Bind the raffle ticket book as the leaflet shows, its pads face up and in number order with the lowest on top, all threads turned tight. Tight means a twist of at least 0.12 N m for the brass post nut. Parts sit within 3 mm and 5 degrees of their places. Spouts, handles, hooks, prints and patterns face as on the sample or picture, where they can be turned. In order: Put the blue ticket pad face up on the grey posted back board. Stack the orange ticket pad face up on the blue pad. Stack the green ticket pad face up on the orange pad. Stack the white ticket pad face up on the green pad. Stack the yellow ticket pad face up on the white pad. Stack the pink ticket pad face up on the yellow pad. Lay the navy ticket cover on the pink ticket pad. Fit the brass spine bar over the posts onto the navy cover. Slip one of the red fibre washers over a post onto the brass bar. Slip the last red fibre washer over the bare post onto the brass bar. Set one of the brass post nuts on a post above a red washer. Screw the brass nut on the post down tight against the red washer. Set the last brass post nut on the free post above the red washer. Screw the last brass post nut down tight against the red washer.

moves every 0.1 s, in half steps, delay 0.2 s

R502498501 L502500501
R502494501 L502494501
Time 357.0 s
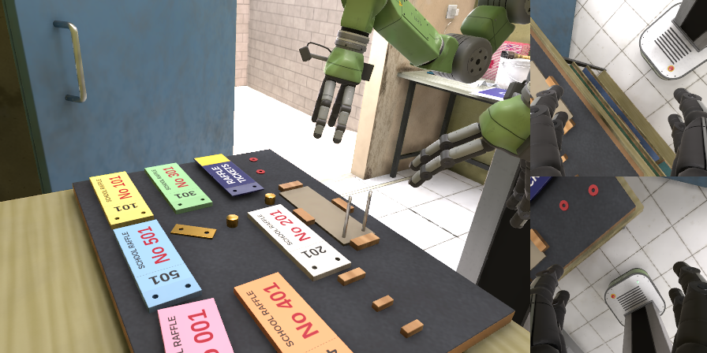C526 R535562441481598491509511599126t518426647i518574647m482574647r482426647e610530478 L576561375481592533594527481126t518574647i518426647m482426647r482574647e652528388

R500480500e500482500 L502478501e500480500
R500464500e500464500 L500462500e500464500
R502454501e500456500 L500454500e500456500
R502456501e500458500 L502456501e500458500
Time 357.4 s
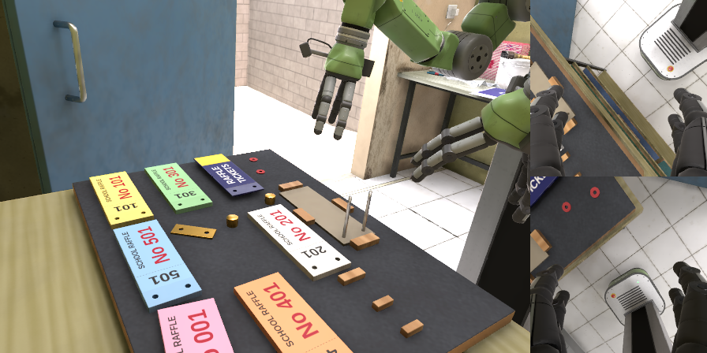C526 R534558441481598491509511599126t518426647i518574647m482574647r482426647e610529478 L576558375481592533594527481126t518574647i518426647m482426647r482574647e652526388

R502464501e502462499 L502466501e502462501
R502480501e502476501 L502482499
hold
R500500500
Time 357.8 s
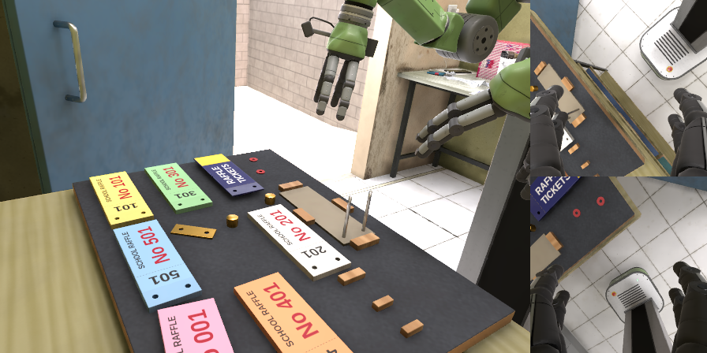C526 R535550441481598491509511599126t518426647i518574647m482574647r482426647e610520478 L576550375481592533594527481126t518574647i518426647m482426647r482574647e652517388

L501498502
hold
Rt500502500i500499500m500499500r500501500 Lt500498500i500502500m500502500r500498500
R495498497t500507500i500493500m500493500r500507500 L495498497t500493500i500507500m500507500r500493500
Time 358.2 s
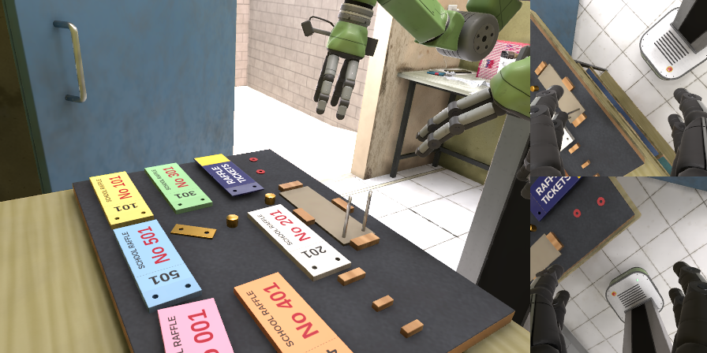C526 R534550441481598491509511599126t518426647i518574647m482574647r482426647e610519478 L576550375481592533594527481126t518574647i518426647m482426647r482574647e652516388

R485498492t500512500i500488500m500488500r500512500 L487498491t500488500i500512500m500512500r500488500
R465498481t500511500i500489500m500489500r500511500 L470498484t500489500i500511500m500511500r500489500
R446500472t500509499i500490499m500490499r500510499 L452500477t500491500i500511500m500511500r500489500
R426502476t500506500i500489500m500489500r500511500 L434500473t500494500i500511500m500511500r500489500
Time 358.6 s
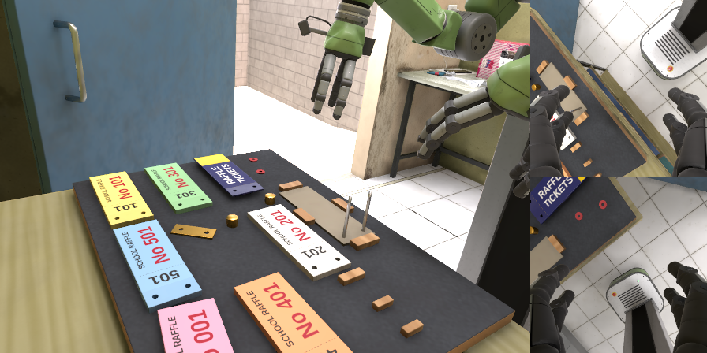C526 R532550440481598491509511599113t518435647i518565647m482565647r482435647e608519477 L574550374481592533594527481113t518565647i518435647m482435647r482565647e651516388

R413502488500502500500t500505500i500489500m500489500r500511500 L422500477t500495500i500511500m500511500r500489500
R428502523498526492500t500505500i500488500m500488500r500512500 L432500503489514497500t500495500i500511500m500511500r500489500
R454506563494556481500t500506500i500489500m500489500r500511500 L450500535474532495500t500494500i500511500m500511500r500489500
R479506593493568477500t500508500i500489500m500489500r500511500 L474498570467542493500t500492500i500510500m500510500r500490500
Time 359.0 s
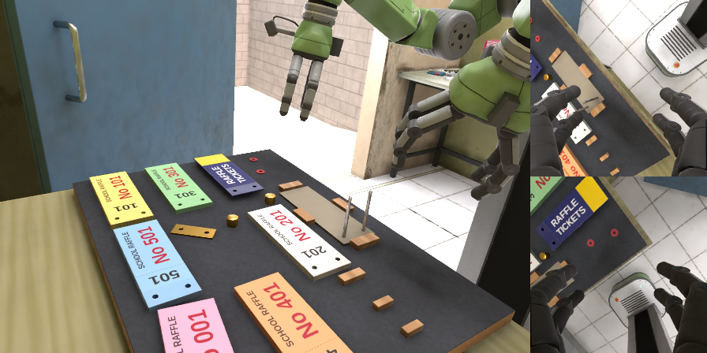C526 R516551436483598492511510599092t518444647i518552647m482552647r482448647e594518471 L559550369482593533594526479092t518556647i518448647m482448647r482552647e638516381

R493504606494564479500t500508500i500488500m500488500r500512500 L491496590464546492500t500492500i500504500m500504500r500496500
R498506609494558481500t500509500i500488500m500488500r500512500 L501496589467542493500t500491500i500503500m500503500r500497500
R495508606496556480500t500509500i500488500m500488500r500512500 L501500575473534493500t500501500i500503500m500503500r500497500
R496508593499552482500t500509500i500488500m500488500r500512500 L500502552482524495500t500490500i500522497m500522497r500478497
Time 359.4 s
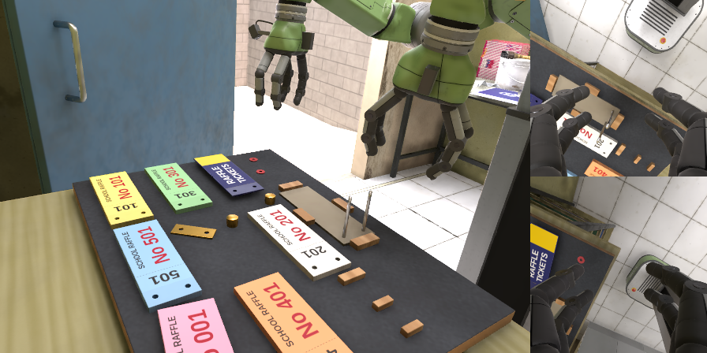C526 R511553456496600492557509582070t518453647i518539647m482539647r482461647e587515472 L554550384495599513584511446074t518548647i518457647m482457647r482543647e630511385

R495506576499544484500t500510500i500488500m500488500r500512500 L500500529489516497500t500500499i500501500m500501500r500499500
R497504553499532488500t500512500i500493500m500493500r500507500 L502500514t500496500
R501500533500518494500t500512500i500494500m500494500r500506500e491484511 L504500505500502500500t500497500i500493501m500493501r500507501e499502502
R505500517501508498500t500512500i500496500m500496500r500504500 Lt500498500i500495500m500495500r500505500e498506499
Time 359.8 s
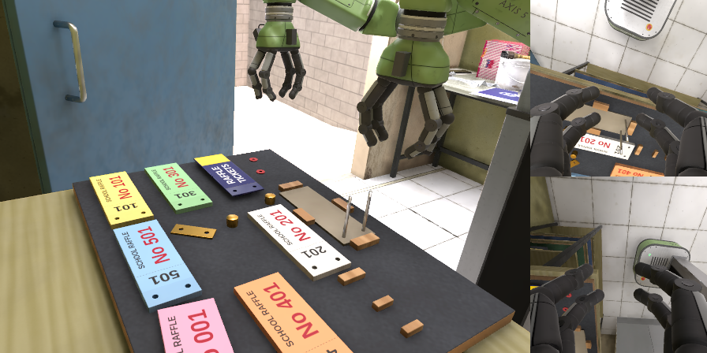C526 R510554475505599489583502556045t518464647i518525647m482525647r482475647e582513477 L554551393500600500574500432058t518542647i518467646m482467646r482533646e628509390

R504498507500504500500t500503500i500494499m500494499r500506499
Rt500512496i500479492m500479492r500521492
Rt500504500i500499500m500499500r500501500 L501498498t500501500
Rt500510498i500490497m500490497r500510497
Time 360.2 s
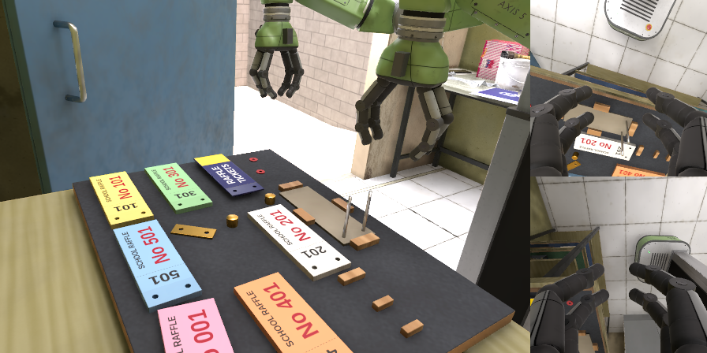C526 R511555478507599488586500550028t518475647i518519646m482519646r482481646e581511479 L554551394500600500574500432064t518540647i518460647m482460647r482540647e628510390

Rt500499502i500510504m500510504r500490504
R503496497i500507502m500507502r500493502 L504498499
hold
hold
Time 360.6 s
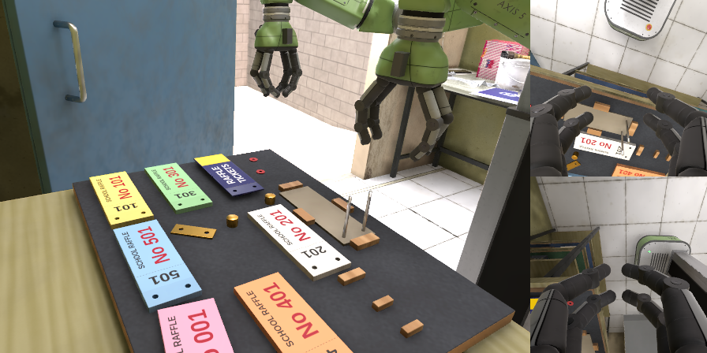C526 R510555478507599488586500550015t518483646i518513645m482513645r482487645e581511479 L554551394500600500574500432065t518541647i518460647m482460647r482540647e628509390

R504498499
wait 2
B502500500
B508501501
B517502503
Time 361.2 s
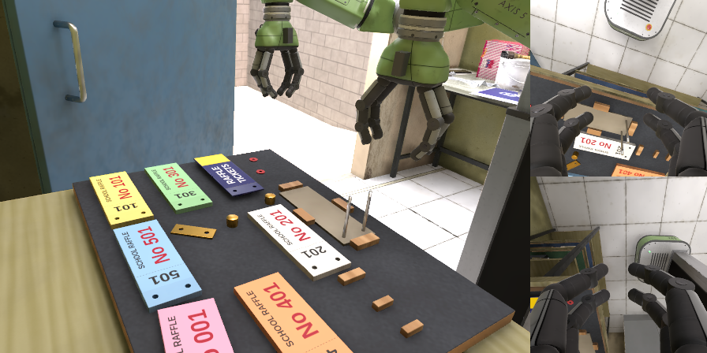C526 R511554478507599488586500550023t518480647i518519647m482519647r482480647e581511479 L554551394500600500574500432065t518541647i518460647m482460647r482540647e628509390

B528504504
B537505505
B544506506
B549507507
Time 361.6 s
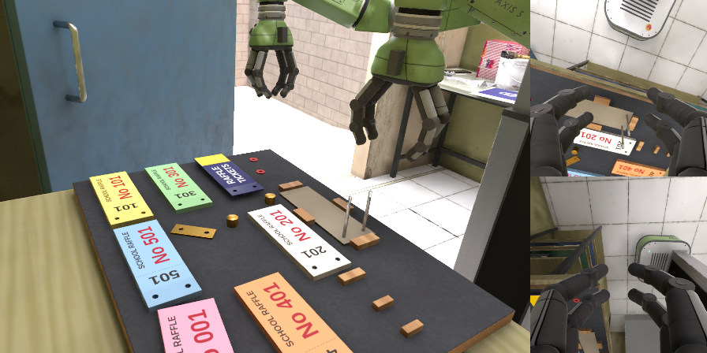C526 R506554474506599488586501551023t518480647i518520647m482520647r482480647e575511474 L550550390499600500574500433065t518541647i518460647m482460647r482540647e623509386

B552508508
B552508508
B550507507
B546506507
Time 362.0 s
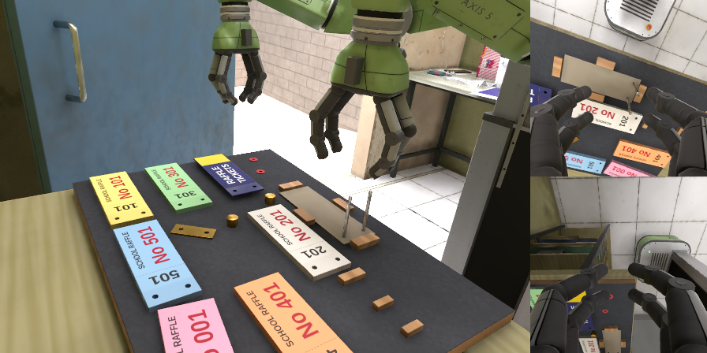C526 R487555458507599488585500553023t518480647i518520647m482520647r482480647e558511461 L533551375500600500575500434065t518541647i518460647m482460647r482540647e607509373

B540505506
B532504505
B523503503
B513502502
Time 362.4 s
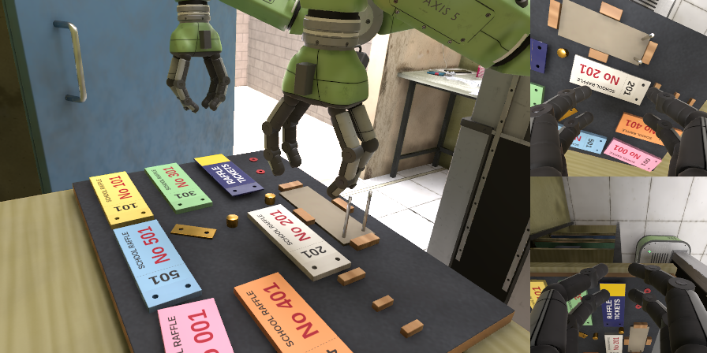C526 R470555443507599488584500555023t518480647i518520647m482520647r482480647e541511447 L517551361500600500577500436065t518541647i518460647m482460647r482540647e592509361

hold
hold
hold
hold
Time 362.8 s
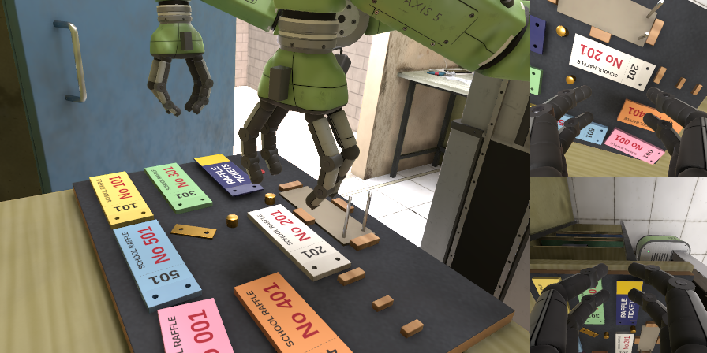C526 R464555438508599489583500555023t518480647i518520647m482520647r482480647e536511443 L512551356500600500577500436065t518541647i518460647m482460647r482540647e588509356

hold
hold
hold
hold
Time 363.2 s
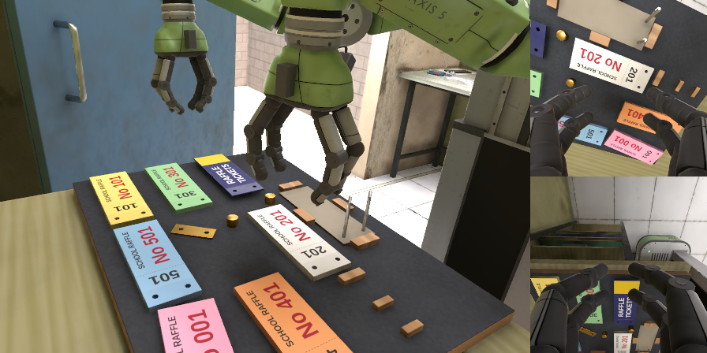C526 R465554438507599488583500555023t518480647i518520647m482520647r482480647e535511443 L513551357500600500577500436065t518541647i518460647m482460647r482540647e587509357

R507496502
hold
L503500503500496500500
L503502512500488500500
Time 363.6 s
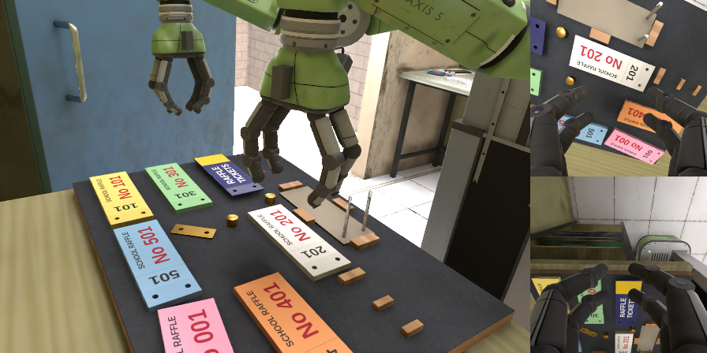C526 R465554438507599488583500555023t518480647i518520647m482520647r482480647e535511443 L513551356500600500577500436065t518541647i518460647m482460647r482540647e587509357

L508502527500472500500
L513504546500454500500
R502498499 L518506561500438500500
L521506571500428500500e507514517
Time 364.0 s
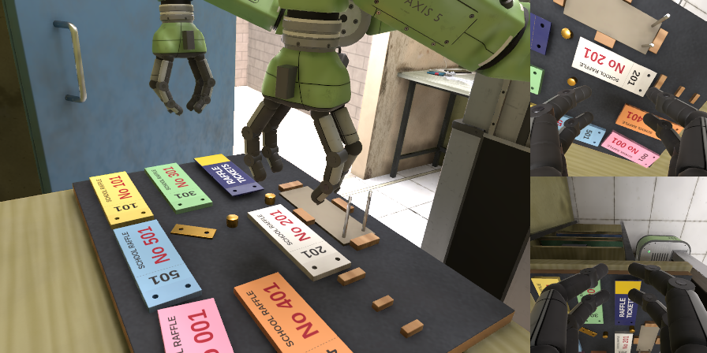C526 R465554438507599488583500555023t518480647i518520647m482520647r482480647e535511443 L514551359500600500583500445065t518541647i518460647m482460647r482540647e588511357

L520506575500424500500e509504516
L520508575500424500500e507504517
L521508571502426501500e506506515
L519506565502430501500
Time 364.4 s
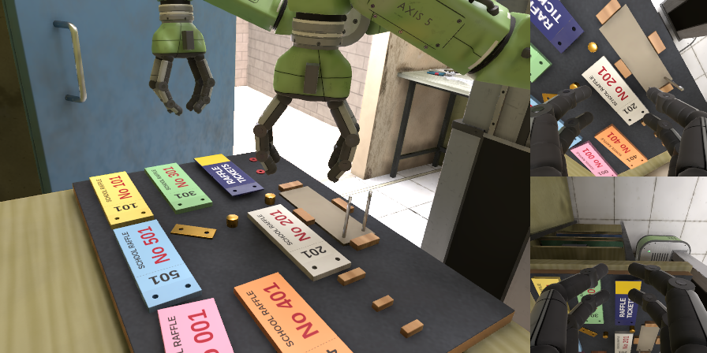C526 R465554438507599488583500555023t518480647i518520647m482520647r482480647e535511443 L517553374500600499600500492065t518541647i518460647m482460647r482541647e589513361

L516506554502442499500
L511504538502460499500
L506500521500478500500
L505498509501490502500
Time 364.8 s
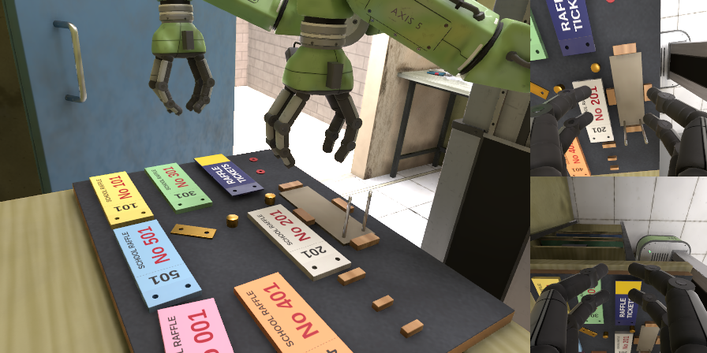C526 R465554438507599488583500555023t518480647i518520647m482520647r482480647e535511443 L521554388500600499591500542065t518541647i518460647m482460647r482541647e590516364

R504498499
hold
hold
L495498491t500499500
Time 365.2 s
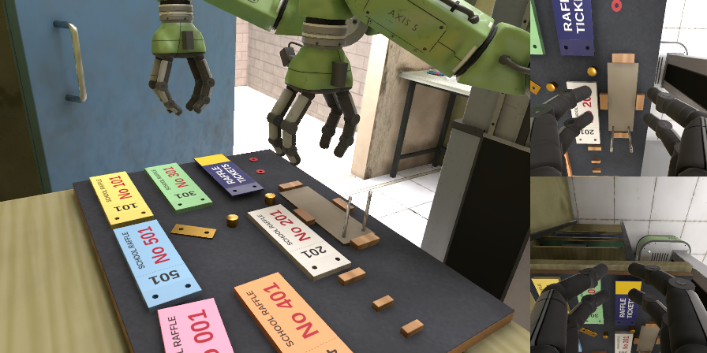C526 R465554438507599488583500555023t518480647i518520647m482520647r482480647e535511443 L521555391500600499586501551065t518541647i518460647m482460647r482541647e590517365

L485498484
L471500471
L459500458
L446498445
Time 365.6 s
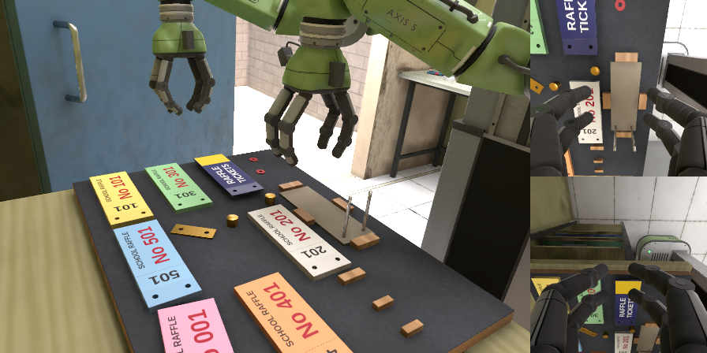C526 R465554438507599488583500555023t518480647i518520647m482520647r482480647e535511443 L520554390500600500586500551065t518541647i518460647m482460647r482541647e588517365

L436498437500500500500
L430498431
L428498431
L428498431e438480480
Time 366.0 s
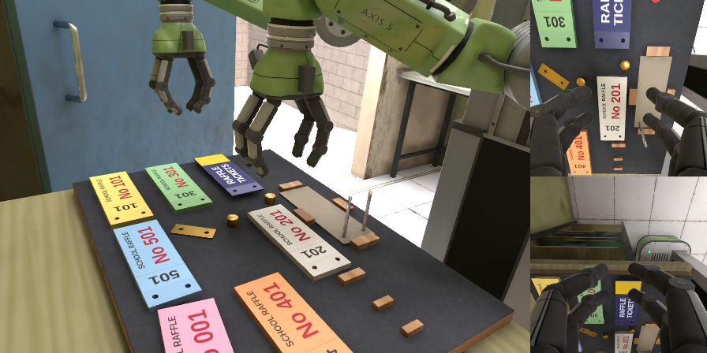C526 R465554438507599488583500555023t518480647i518520647m482520647r482480647e535511443 L508555379500600500586500551065t518540647i518460647m482460647r482541647e579515364

L430496431e439474476
L429496429
L430500431501498502500
L431508433
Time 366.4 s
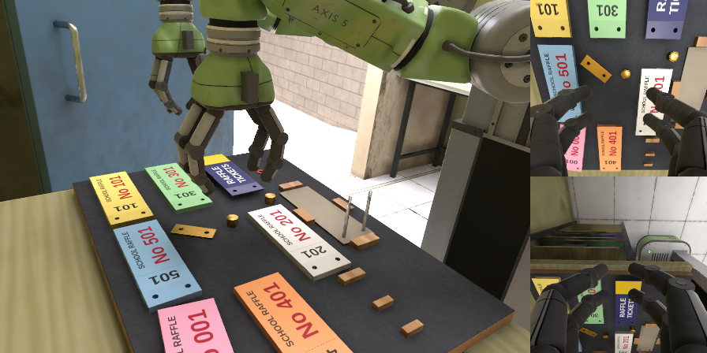C526 R465554438507599488583500555023t518480647i518520647m482520647r482480647e535511443 L491555364501600500586499551065t518540647i518459647m482459647r482541647e566511360

L437522439
L456538456
L476550476
L493542490
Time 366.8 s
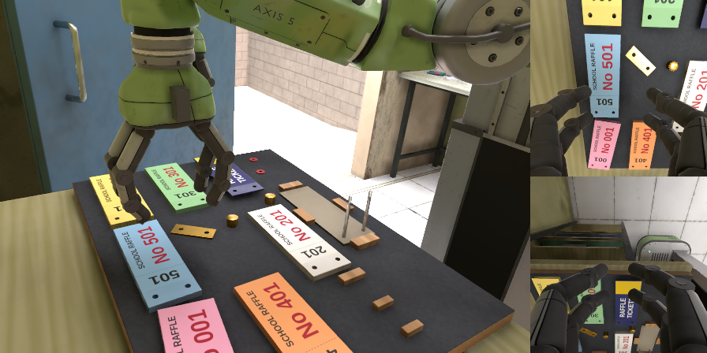C526 R465554438507599488583500555023t518480647i518520647m482520647r482480647e536511443 L476557350502600500586498552065t518540647i518459647m482459647r482541647e552506354

L501528498
L502512501
hold
hold
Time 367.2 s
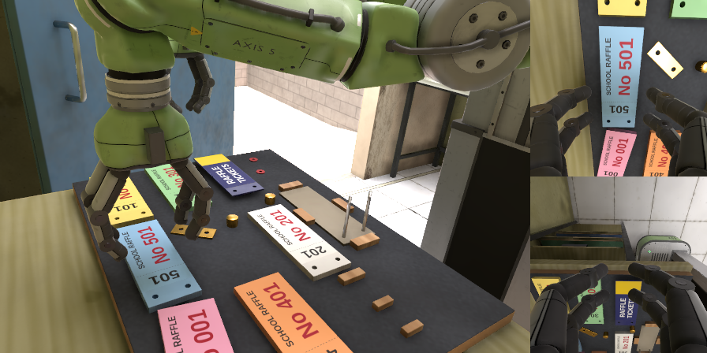C526 R465554438507599488583500555023t518480647i518520647m482520647r482480647e536511443 L472566346501600500586499552065t518540647i518459647m482459647r482541647e549508352

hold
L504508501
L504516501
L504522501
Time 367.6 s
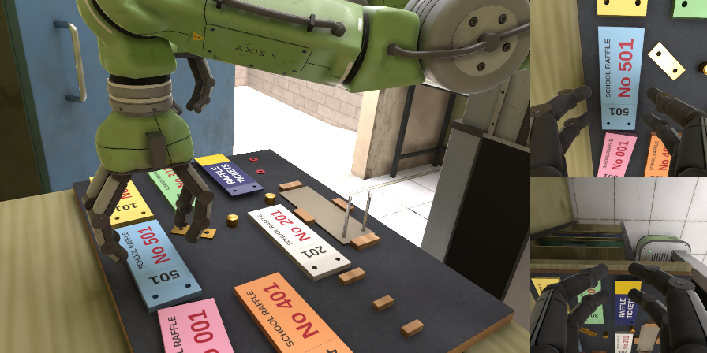C526 R465554438507599488583500555023t518480647i518520647m482520647r482480647e535511443 L472566347501600500586500552065t518540647i518459647m482459647r482541647e549508352

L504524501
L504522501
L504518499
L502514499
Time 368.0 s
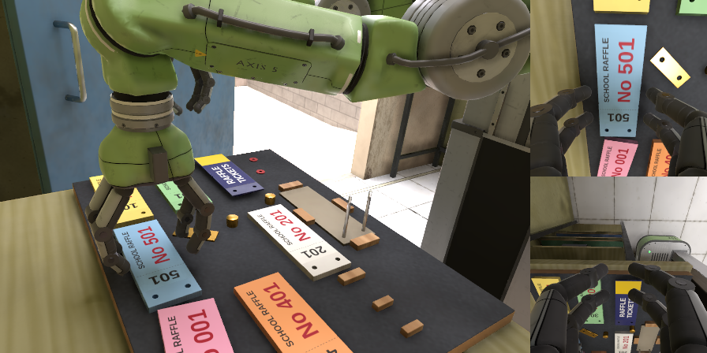C526 R465554438507599488583500555023t518480647i518520647m482520647r482480647e536511443 L472571347501600500586500552065t518540647i518459647m482459647r482541647e549510352

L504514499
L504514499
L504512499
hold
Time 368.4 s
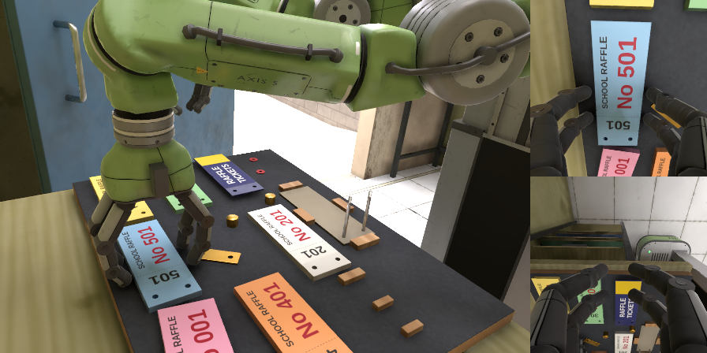C526 R465554438507599488583500555023t518480647i518520647m482520647r482480647e536511443 L472575347501600500586499552065t518540647i518459647m482459647r482541647e549511352

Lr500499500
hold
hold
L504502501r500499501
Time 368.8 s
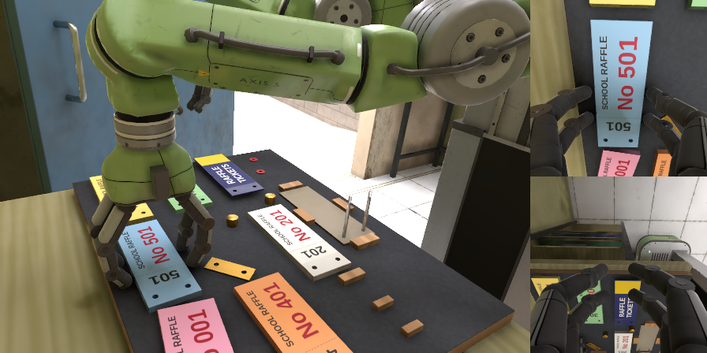C526 R465554438507599488583500555023t518480647i518520647m482520647r482480647e535511443 L472575347500600500586500552064t518540647i518460646m482460646r482541646e549511352

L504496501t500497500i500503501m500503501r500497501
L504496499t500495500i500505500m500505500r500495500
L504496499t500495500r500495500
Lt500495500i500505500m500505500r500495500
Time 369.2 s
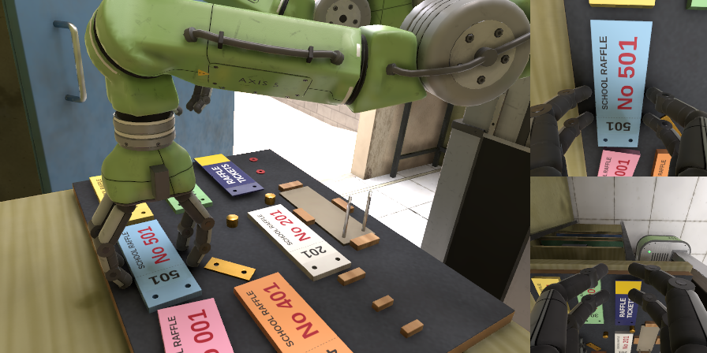C526 R465554438507599488583500555023t518480647i518520647m482520647r482480647e535511443 L472575347500600500586500552064t518540647i518460647m482460647r482540647e549511352

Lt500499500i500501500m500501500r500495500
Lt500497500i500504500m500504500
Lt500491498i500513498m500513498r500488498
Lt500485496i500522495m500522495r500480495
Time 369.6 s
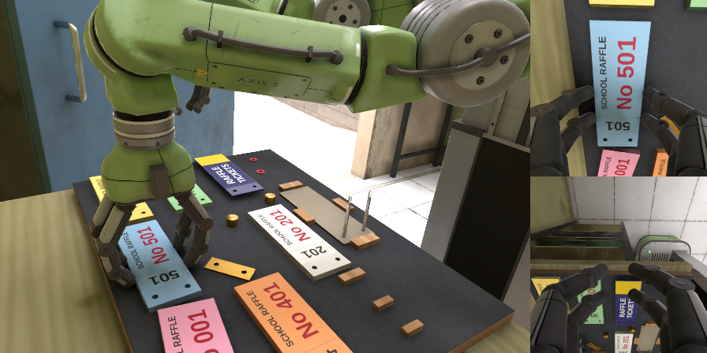C526 R465554438507599488583500555023t518480647i518520647m482520647r482480647e536511443 L473575347500600500586500552056t518536647i518463647m482463647r482536647e550511352

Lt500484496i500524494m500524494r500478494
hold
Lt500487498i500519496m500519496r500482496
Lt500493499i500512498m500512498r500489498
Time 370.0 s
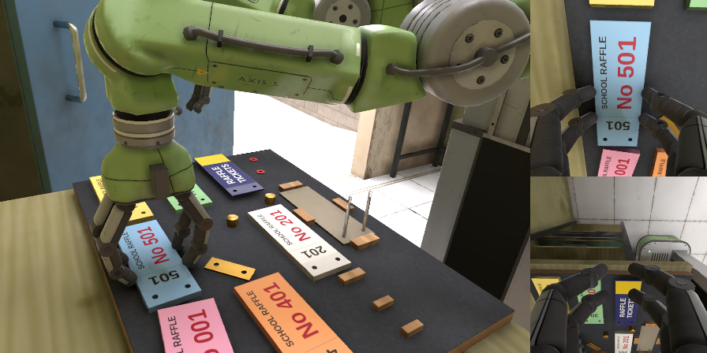C526 R465554438507599488583500555023t518480647i518520647m482520647r482480647e535511443 L472575347500600500586500552052t518534646i518465646m482466646r482534646e550511352

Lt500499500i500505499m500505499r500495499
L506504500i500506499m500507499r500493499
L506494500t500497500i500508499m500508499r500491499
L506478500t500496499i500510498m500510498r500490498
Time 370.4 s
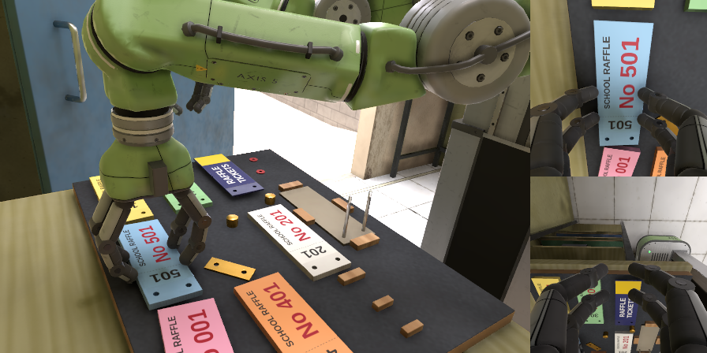C526 R465554438507599488583500555023t518480647i518520647m482520647r482480647e535511443 L472574347500600500586500552046t518530646i518468646m482468646r482533646e549511352

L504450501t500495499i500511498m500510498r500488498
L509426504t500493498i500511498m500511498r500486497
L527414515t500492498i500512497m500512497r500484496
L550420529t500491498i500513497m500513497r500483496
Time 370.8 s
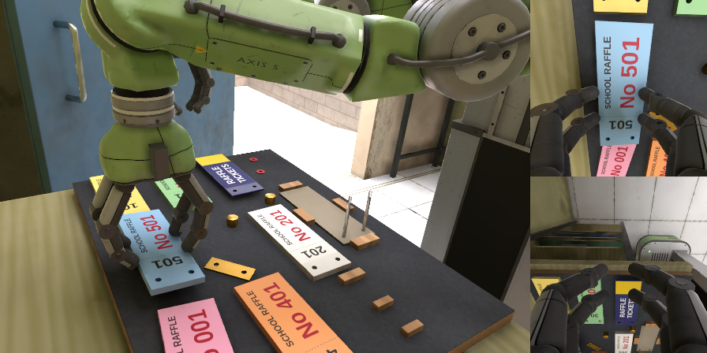C526 R465554438507599488583500555023t518480647i518520647m482520647r482480647e536511443 L473567347500600500586500552045t518531646i518469646m482469646r482533646e550510352

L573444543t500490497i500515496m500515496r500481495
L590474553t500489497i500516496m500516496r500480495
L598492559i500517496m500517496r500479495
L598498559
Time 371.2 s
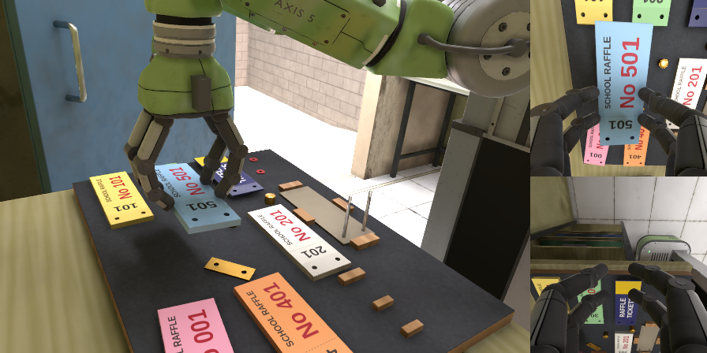C526 R465554438508599488583500555023t518480647i518520647m482520647r482480647e536511443 L484553354499600500586501552045t518530646i518469646m482469646r482533646e558509355

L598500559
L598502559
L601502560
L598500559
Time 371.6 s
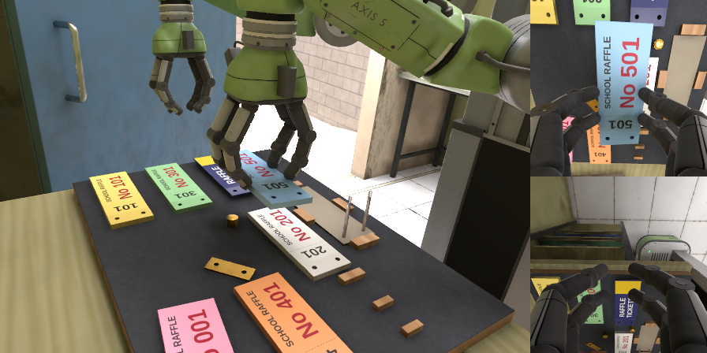C526 R465554438508599488583500555023t518480647i518520647m482520647r482480647e535511443 L505552367499600500586501552045t518530646i518469646m482469646r482533647e576515359

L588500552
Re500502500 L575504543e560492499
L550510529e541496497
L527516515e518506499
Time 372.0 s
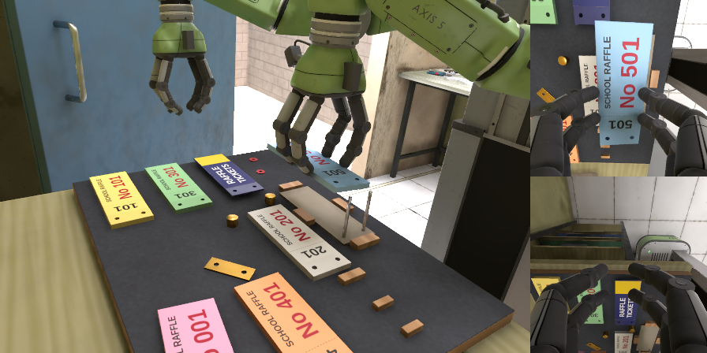C526 R465554438507599488583500555023t518480647i518520647m482520647r482480647e535511443 L524552378499600500586501552045t518530646i518469646m482469646r482533647e593517361

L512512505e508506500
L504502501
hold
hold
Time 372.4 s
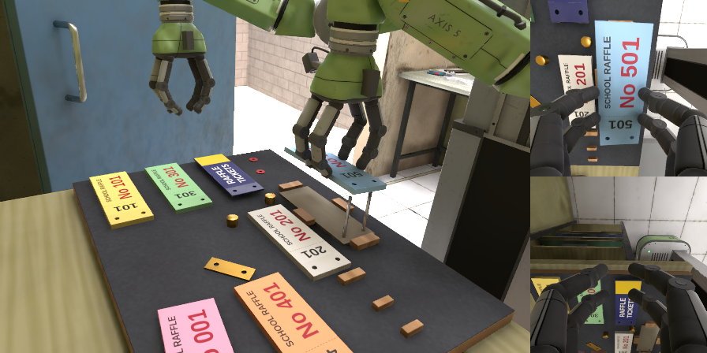C526 R465554438507599488583500555023t518480647i518520647m482520647r482480647e535511443 L529555381500600500586500552045t518530646i518469646m482469646r482533647e599518360

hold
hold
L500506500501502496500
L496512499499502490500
